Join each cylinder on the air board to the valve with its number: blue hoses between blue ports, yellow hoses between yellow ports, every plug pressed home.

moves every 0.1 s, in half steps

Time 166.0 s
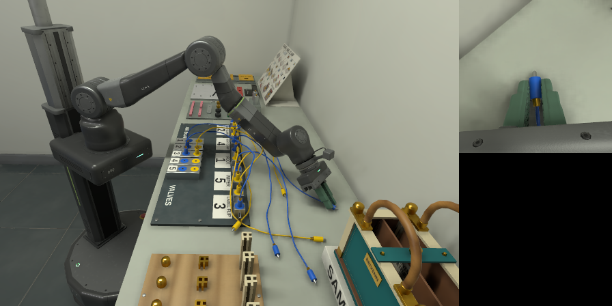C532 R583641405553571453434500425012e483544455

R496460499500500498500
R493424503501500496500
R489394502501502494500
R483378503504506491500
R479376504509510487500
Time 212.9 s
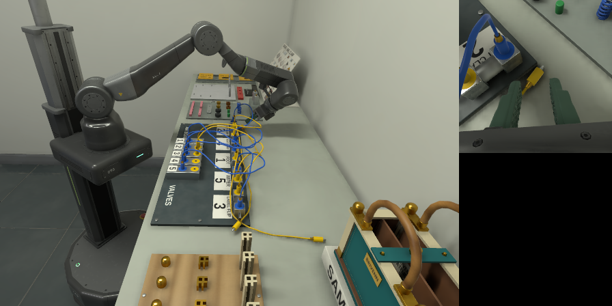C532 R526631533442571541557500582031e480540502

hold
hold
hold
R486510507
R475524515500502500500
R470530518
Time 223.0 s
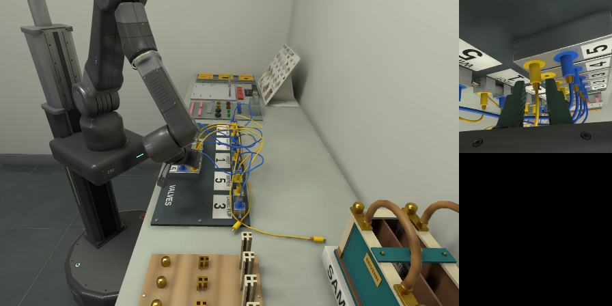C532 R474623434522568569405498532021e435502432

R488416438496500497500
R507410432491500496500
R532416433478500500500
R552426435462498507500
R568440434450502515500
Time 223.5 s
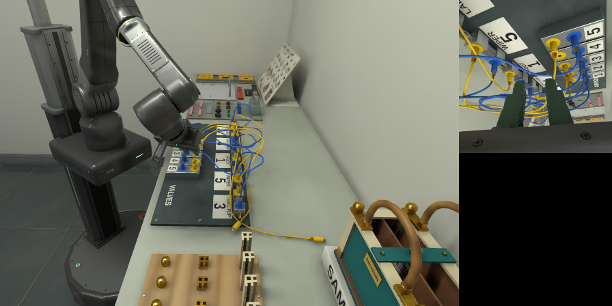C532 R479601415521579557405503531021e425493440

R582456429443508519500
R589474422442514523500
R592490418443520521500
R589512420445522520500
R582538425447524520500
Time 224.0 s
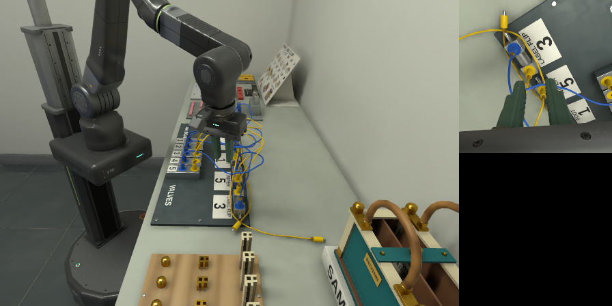C532 R502595394507599508410503543021e436497446

R565570442451522521500
R538598465457518522500
R516606481467512522500
R502602488480508518500
R495582493491504513500
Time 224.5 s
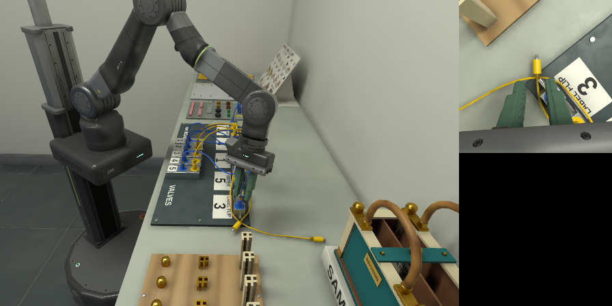C532 R512618384486596475417502555021e457513444

R493552495
R495526497
R496510499500500500500
hold
hold
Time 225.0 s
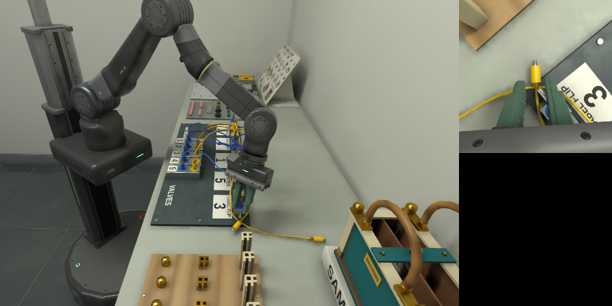C532 R511626383483595474417500556021e461517442

R496518497500502500500
R495536495
R493544493500502500500
R493540493500502500500
R493532495
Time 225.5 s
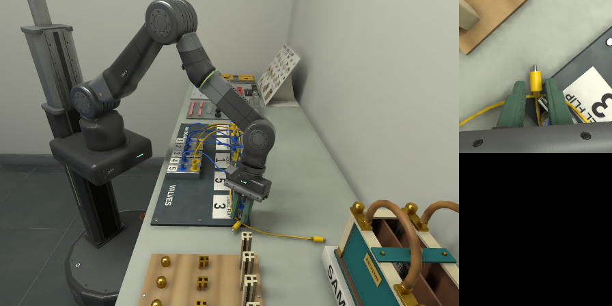C532 R510634381482595475418500557021e464521440

R495526497
R496516497
R498510500
hold
hold
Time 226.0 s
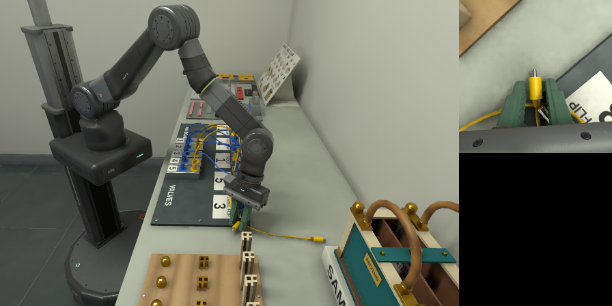C532 R510639381482595475418500557021e465524439

R498498502500500500479
hold
hold
hold
hold
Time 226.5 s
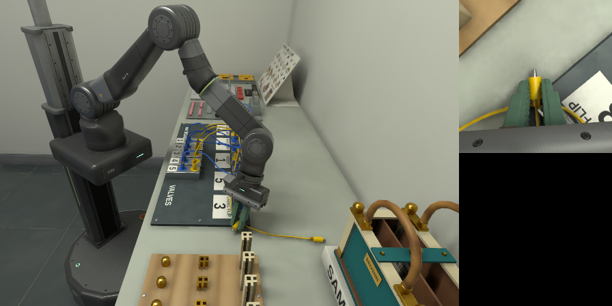C532 R510639381482595475418499557012e465524439

hold
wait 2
R500482500
R502462500498500498500
R518438502497494493500
R541424500498484491500
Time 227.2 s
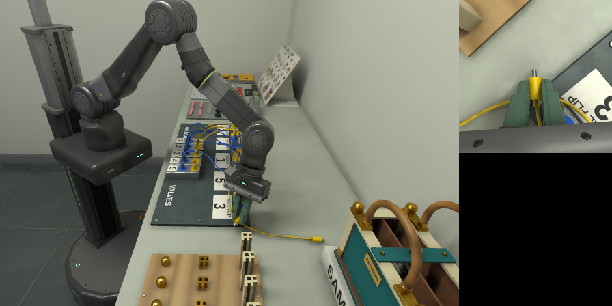C532 R512632381485595474417502556012e462520440

R575438501498464491500
R603464504498446491500
R615488517497434493500
R614498533497428495500
R604506551496426499500
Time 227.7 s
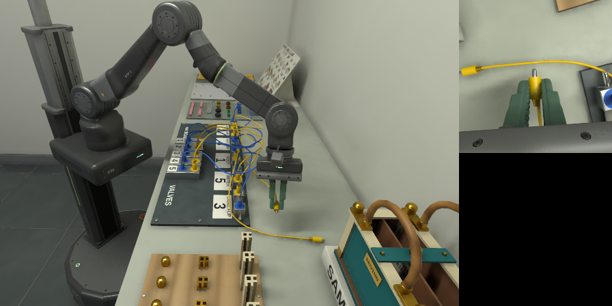C532 R538623384505595469401508508012e467523445

R596514562496424501500
R581536563495428505500
R565556554495438507500
R538566534498458508500
R513562515501478506500
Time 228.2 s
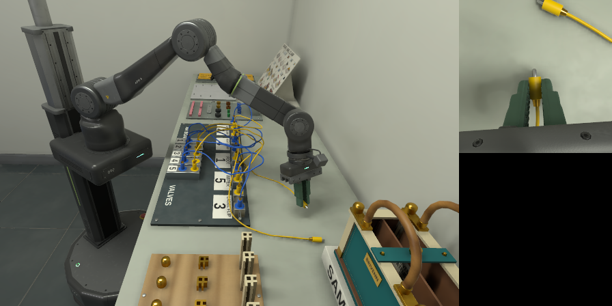C532 R558634398517595473413501451012e477534451

R502546502501492504500
R498528500
R496512499
hold
hold
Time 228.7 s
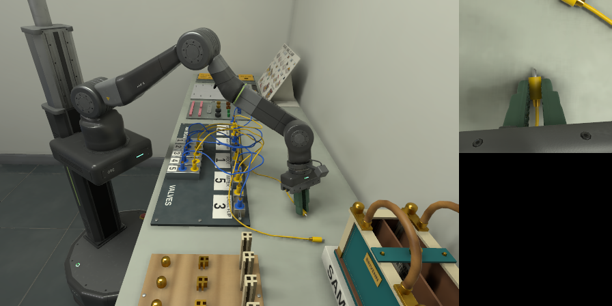C532 R559641399516595473415500448012e479538450

R496502501500500500510
hold
hold
hold
R496498499496502497500
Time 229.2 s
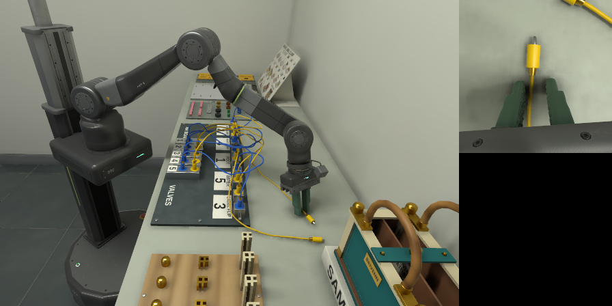C532 R559642399516595473414500448022e479538450

R496496499487502491500
R496494497480500488500
R496492497475500485500
R496492499471500482500
R498492502471500482500
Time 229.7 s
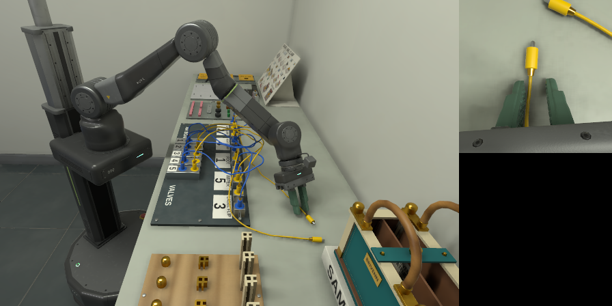C532 R558640398528584453414500449022e477534454

R498494500473500482500
R498496500473500482500
R500498502478498485500
hold
hold
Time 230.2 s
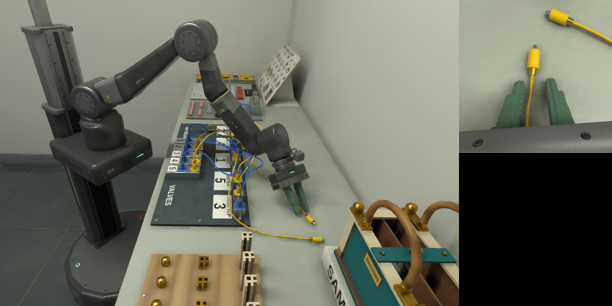C532 R559640399536571440414500448022e477534453

hold
hold
hold
hold
R496496499
hold
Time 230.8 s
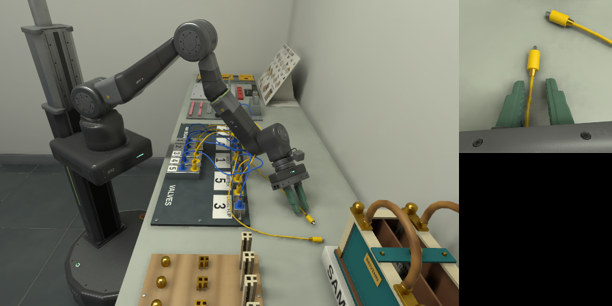C532 R559640398537571440414500448022e477533453

hold
R498498500
hold
R501498496500502500500
R507492485498508500500
R513488474498514500500
R518486471500518500500
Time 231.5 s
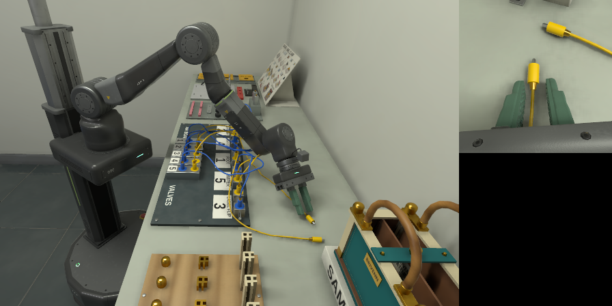C532 R561638394532571437411500455022e478535453

R516490473500518500500
R510502482500512500500
R502516488
R499514494
R498508498
